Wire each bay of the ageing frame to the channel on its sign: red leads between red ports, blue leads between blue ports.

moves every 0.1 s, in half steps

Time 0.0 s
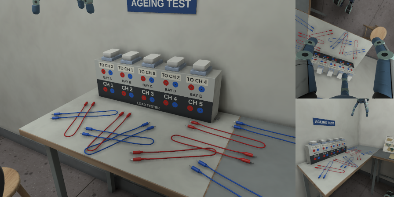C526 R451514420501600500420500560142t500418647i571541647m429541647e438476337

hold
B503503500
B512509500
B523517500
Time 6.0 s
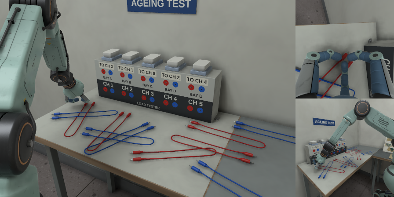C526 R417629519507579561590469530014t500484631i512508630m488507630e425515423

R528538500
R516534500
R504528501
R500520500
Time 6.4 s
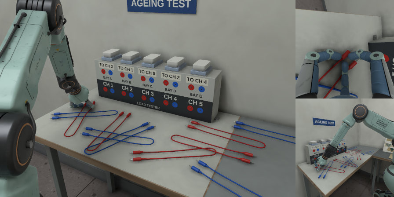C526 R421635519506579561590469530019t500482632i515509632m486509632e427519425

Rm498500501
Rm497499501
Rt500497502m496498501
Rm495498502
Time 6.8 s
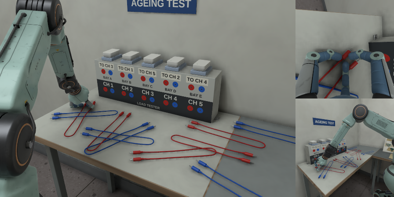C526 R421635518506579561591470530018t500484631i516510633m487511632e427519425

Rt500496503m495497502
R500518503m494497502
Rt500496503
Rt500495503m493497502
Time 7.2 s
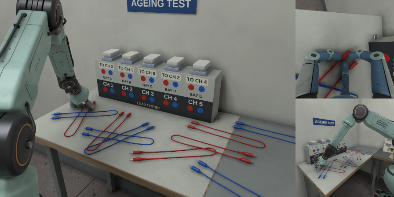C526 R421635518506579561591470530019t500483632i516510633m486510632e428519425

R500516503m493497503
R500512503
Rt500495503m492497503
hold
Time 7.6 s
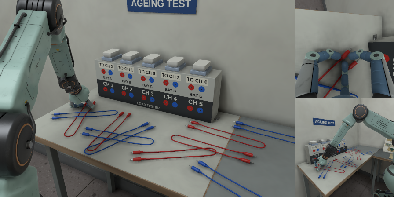C526 R421635519506579561590470530019t500482633i516510633m486509632e428519425

hold
Rt500504501i496497500m500497502
Rt500505500m503498501
Rt500506500i496497500m504497500
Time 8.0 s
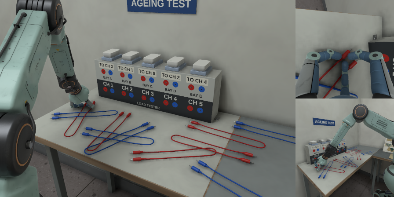C526 R421635518506579561590470530015t500484633i513508633m487509633e428519425

Rt500505500i496497500m504496500
Rt500505500i496498500m504496500
Rt500505500i495498500m504496500
Rt500502499i496498498m503497498
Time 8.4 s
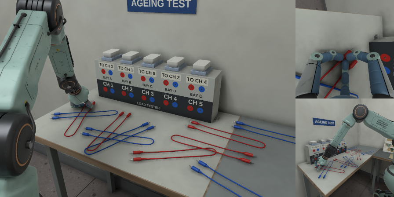C526 R421635518506579561590470530007t500489633i511506633m491507634e428519425

Rt500504497i494496496m505495495
R501510506500500500500t500504497i494496496m505495495
hold
hold
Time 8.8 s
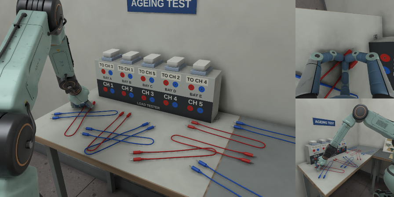C526 R421635518506579561590470530004t500489633i508504630m492506633e428519425

hold
hold
Rt500504498i497499499m506495496
hold
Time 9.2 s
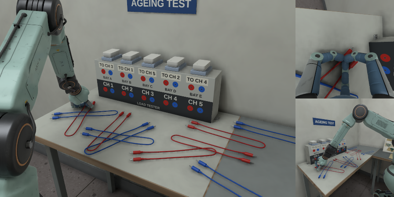C526 R421635518506579561590470530001t500490632i506503630m493506633e428519425

R500494503t500505497i496498498m507494495
R500474503t500506496i495498497m508494493
R502442504506506499500t500507496i494497497m509493493
R504418501508514499500t500507495i493497496m509493492
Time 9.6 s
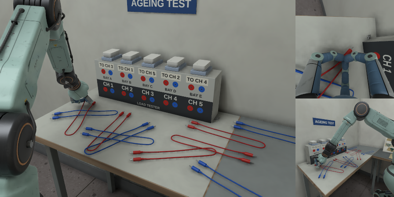C526 R422627519508577563591469526001t500490633i506503630m493506633e428515423

R520414504511534499500t500508495i493496495m510492491
R539426509513554497500t500509494i492496494m511492490
R542474519508556496500i491496494m512491490
R537526528505548497500t500510493i491495493m513491489
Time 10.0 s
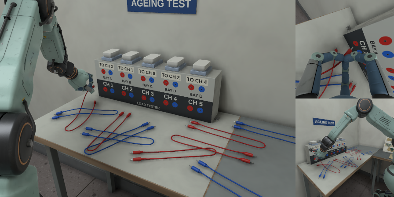C526 R430616522532573561594467491001t500491633i505503630m493506633e425511420

R529544531503530497500i490495492m513490488
R522530533t500511492i489494491m514490487
R513512521
Rt500509494i491495494m512491490
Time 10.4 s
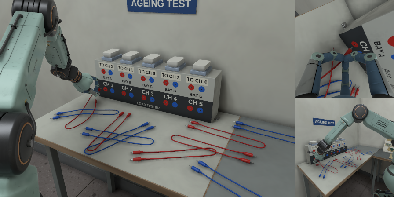C526 R434622527538572558592466482000t500491633i505503630m493506633e424520426

hold
hold
hold
hold
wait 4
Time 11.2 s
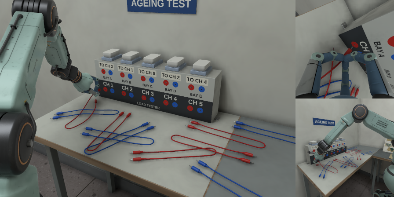C526 R434622527538572558592466482000t500491633i505502631m493506634e424520426

hold
hold
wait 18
R508500512496506502500
R513500521493510505500
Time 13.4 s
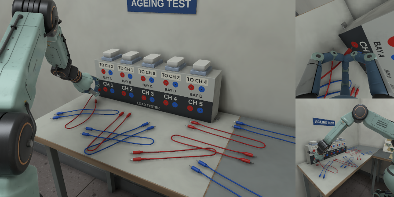C526 R435622528539572557592466481000t500491633i505502631m493506634e424521426

R514506517495506503500
R512510507
R510512503
R510510503
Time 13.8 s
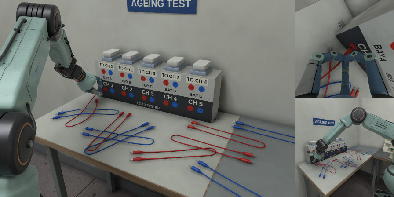C526 R437623530539574554592467479000t500491633i505502631m493506634e425524428

R508506506
R505500509
hold
R503500505t500511492i489494491m514490487
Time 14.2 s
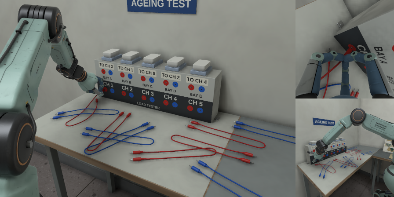C526 R439624531539574554592467479000t500491633i505502631m493506634e425525428

R503500503t500512491i488494490m515489486
Rt500513490i487493488m517489484
hold
Rt500512491i488494490m515489486
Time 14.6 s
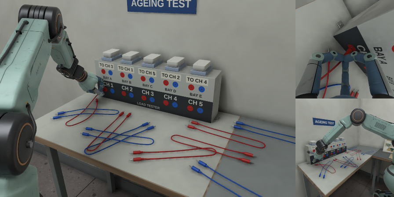C526 R439624531539574554592467479000t500491633i505502631m493506634e425525428

R502500501501500498500t500515489i485492486m519487482
R503502503512498492500t500516487i483491484m520486479
R503502503523496485500m521486479
R503500503529494480500i482490483
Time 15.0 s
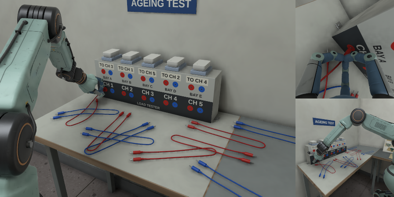C526 R439624532542567561590463478000t500491633i505503631m493506634e424526428

R503500505531492481500
R502500507531492481500
R504500508532492480500
R504500508532492480500
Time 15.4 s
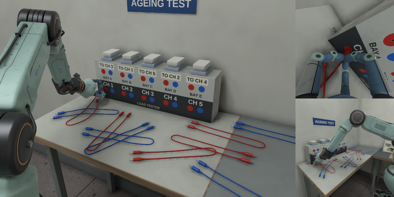C526 R440624533547545576586456474000t500491633i505502631m493506634e423529430

R505500507530494483500
R505498509520496488500
R509498515
R512496520
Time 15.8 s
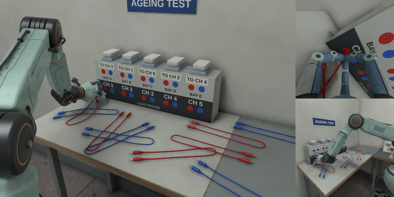C526 R439624533547530583583452471001t500491633i505503631m492506634e423534432

R515496523
R517496527
R517496530
hold
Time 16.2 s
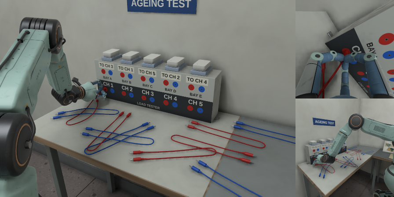C526 R440623533547531583583452471001t500490632i504502630m491506633e423534432

hold
R512496520i484491486
R507496511
R503496503
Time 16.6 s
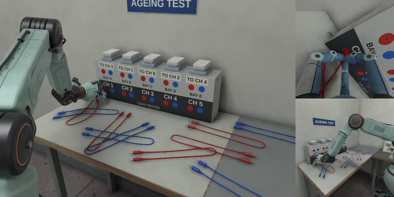C526 R440623534547530583583452471001t500490632i504502629m491506633e423534432

R500498497
R500498497
R500498497t500518487i483491484m522486478
hold
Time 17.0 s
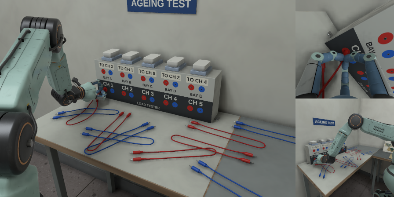C526 R440623533547530583583452470000t500490633i504502631m492506634e423533432

hold
hold
R500500500i483490483
Rt500511490i489494489m516489484
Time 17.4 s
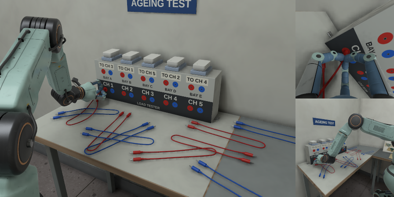C526 R440623533547530583583452470000t500491634i504503631m492506634e422534432

Rt500500496i502501497m503497493
R498498496t500497499i506503501m498500498
R488488477t500488500i515509502m489505499
R474474456499498502500t500487500i513508503m488506500
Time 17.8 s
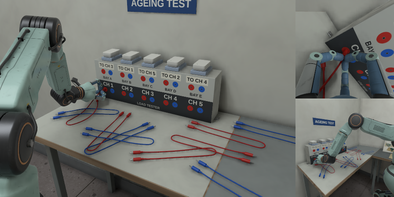C526 R439623532547530583583452470004t500488632i507504630m491506632e422532431

R469454446492490504500t500491500m491504500
R467440446481480507500t500498500m497501500
R464430455467464512500i501500500
R467438470457450514500
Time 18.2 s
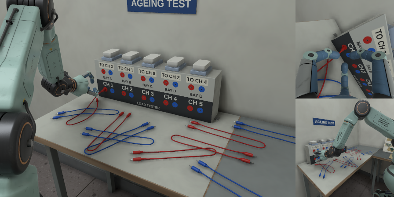C526 R431611520532543584588454490027t500478633i518511633m481510632e425512420

R474478494451442512500t500501500
R484528516447444508500
R499568530451452503500
R509582536463462501500
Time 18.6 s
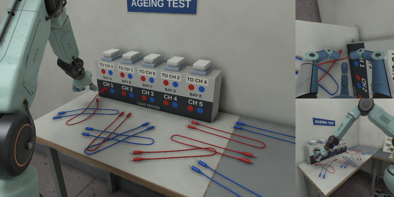C526 R426615522498572569585465539026t500479633i519510633m481510632e433508417

R514568527477476499500
R513542516490490500500
R508520506
hold
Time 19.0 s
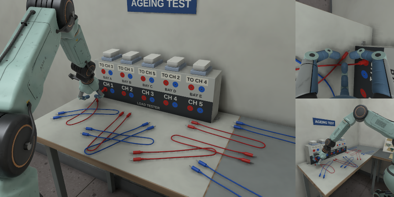C526 R429626525492579560580469552026t500479633i519510633m481510632e436517423

R502502501
hold
R500500500
hold
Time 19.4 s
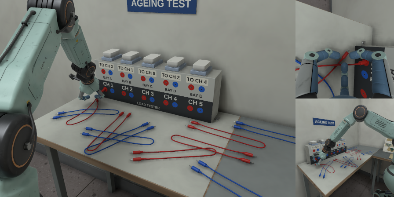C526 R429626525492579561580469551026t500479633i519510633m481510632e436517424

Rm501501501
hold
hold
R480486509502498501500
R459474518502496501500
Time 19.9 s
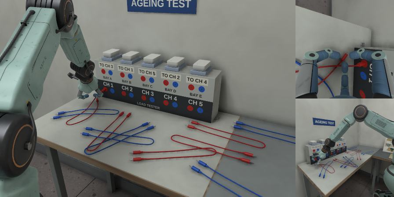C526 R427625526491579561580469552026t500479633i519510633m482511633e435517423

R452482520500502500500
R452498523498508499500
R455506523500510500500
R462518521500508500500
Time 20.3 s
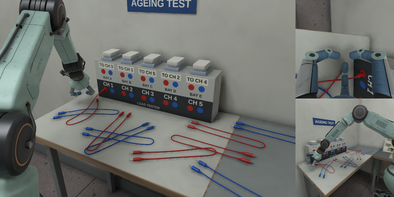C526 R417623531493579561582469549026t500479633i519510633m482511633e429519425

R470538517500504500500
R495540506
R526528490
R545512483
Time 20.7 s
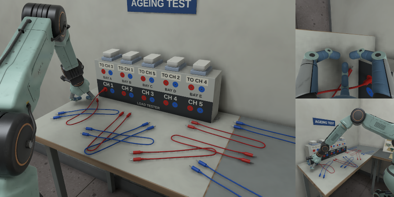C526 R416631532494579561583469547026t500479633i519510633m482511633e428524428

R546502486
R543500489
R542500490m499499499
R540498492
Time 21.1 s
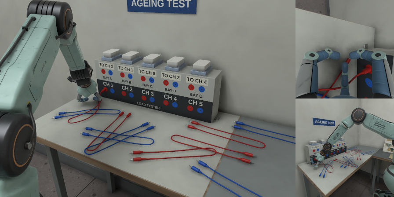C526 R426631529495579562583469547025t500479633i519510633m483510632e433522427

R542500490
R532500493
Rm498501501
hold
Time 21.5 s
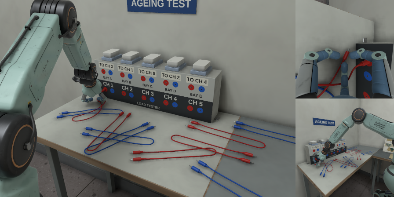C526 R432631528495579561583469547025t500479633i519510633m482510632e436521426

hold
hold
Rm498502501
R500500500500500500500t500501500i499500500m500501501
R503502503498498499500t500502499i497499499m502499499
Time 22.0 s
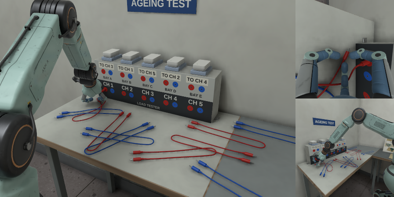C526 R432631528495579561583469547026t500479633i519510633m482510633e436521426

R503502503498496499500t500506497i492496496m508496496
R502502501500496500500t500502499i497498498m504498498
Rt500506497i492496495m508496495
Rt500498502i503501503m497502503
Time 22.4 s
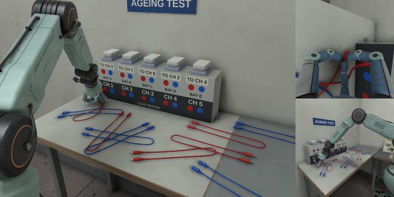C526 R432631528495579560581468549012t500485630i512507629m489506629e437522426

Ri503502503m496503504
Rm493504505
hold
Rm497502501
hold
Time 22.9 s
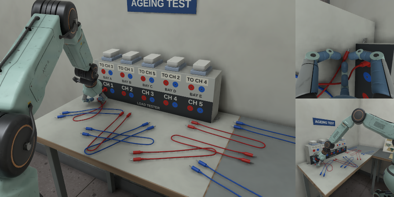C526 R432631528495579561581468549022t500481633i516509632m483510634e437522426

Rt500499500i501500500m498502500
R500484497t500498500i503501500m497502500
R496458492500498500500
R488434477500494500500i502501500
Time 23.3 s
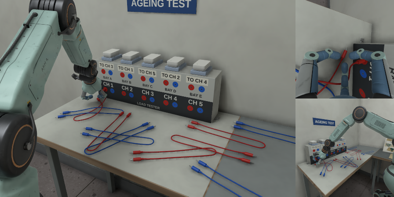C526 R431625527494579561581468550026t500480633i518510632m480511634e437519425

R474420456498490499500m499501499
R468412442498486499500
R464410437498482499500m501499499
R477448465500480500500m502499500
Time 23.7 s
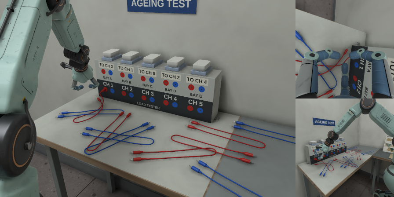C526 R424607515488579560574468558027t500479633i518510633m480512633e436503412

R501512511499482502500
R520560545499488504500
R528576557502492504500
R529568547
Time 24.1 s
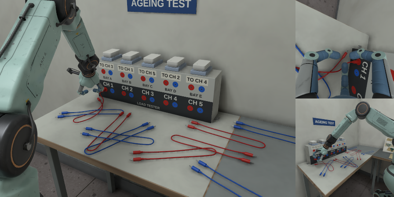C526 R428619524481579558570469564026t500479633i518510633m482511633e439511419

R526558534
R518542522502500501500
hold
hold
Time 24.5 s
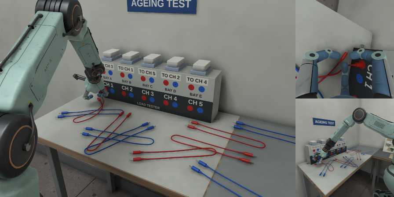C526 R431626527481579559570469564025t500479633i518510633m482510632e440520425

Rm499500500
hold
hold
hold
R511510506i499500500
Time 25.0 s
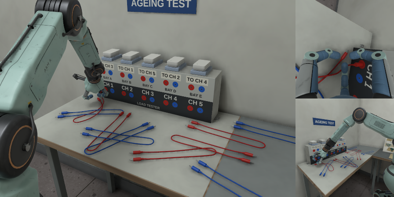C526 R431626527481579559570469564025t500479633i518510633m482510632e440520425

R520520514t500504498i495498497m504498498
R523524516t500502500i498499500m501499501
R521524515t500504498i495497497m503498499
R512528510t500499501i501500501m496502504
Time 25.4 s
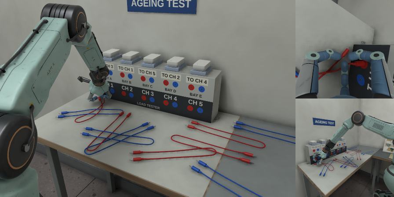C526 R436631530481579559570469564014t500483632i514508631m490505627e442525427

R506528505t500500501m493504506
R503522503t500499501i502501502m491506507
Rm490506507
Rm489506507
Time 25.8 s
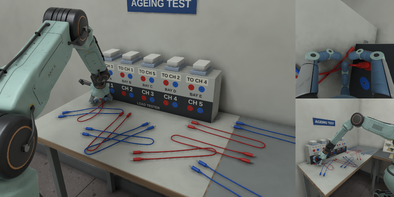C526 R436634531481579559570469564018t500482633i516509632m489508630e443528428

R500506503m489505507
Rt500505500i496498500m499499504
Rm501498502
Rt500505500i496498500m501498502
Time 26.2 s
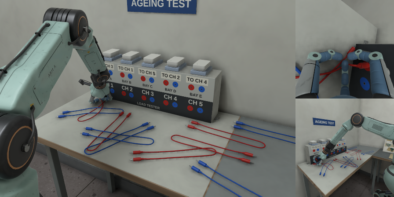C526 R436634531481579559570469564011t500486633i513508633m491506630e443528428

Rt500505500i496498500m501498502
Rt500504500i496498500m501499503
R500502500t500504500i496497500m501499503
Rt500505500i496497500m502499502
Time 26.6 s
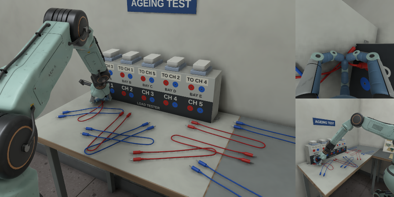C526 R436634531481579559570469564002t500491633i509505633m494504631e443528428

Rt500505500i496497500m502498502
Rt500505500i495498500m503498502
Rt500506499i494497499m503497501
Rt500507498i493497498m504497499
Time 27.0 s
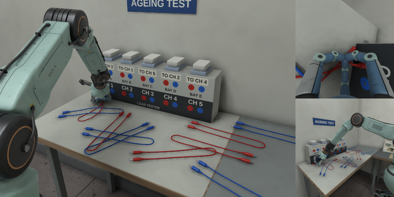C526 R436634531481579559570469564000t500493635i508504635m495504634e443528428

Rt500507498i493496498m505496499
Rt500505496i495497496m503497497
Rt500509493i489494491m509493493
Rt500514489i483490485m515490487
Rt500517487i480489481m518488483
hold
Rt500516487
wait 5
R495484493
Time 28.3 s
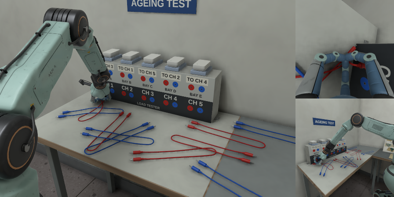C526 R436634530481579559570469564000t500495634i507504635m496505634e443528428

R493464481
R498450465
R507448451i481489482
R517472442t500508491i487493487m510492488
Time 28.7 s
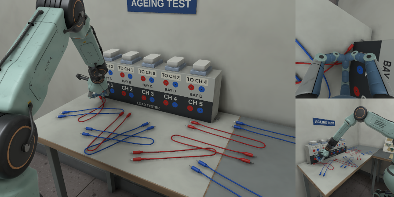C526 R437624522481578559570469564000t500495634i507504635m496505634e443517422

R522502443500502500500t500494496i501500494m497500495
R518522468t500485500i510506498m487505499
R510530498t500484502i512507500m486507501
R505524507t500489501m489506502
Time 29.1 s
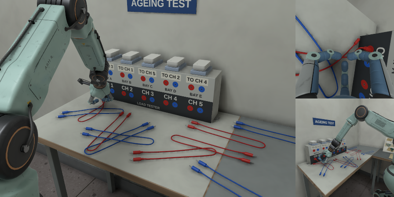C526 R440629517482578559571469564020t500480634i515509632m485509632e445515421

Rt500496499i505503501
hold
hold
hold
hold
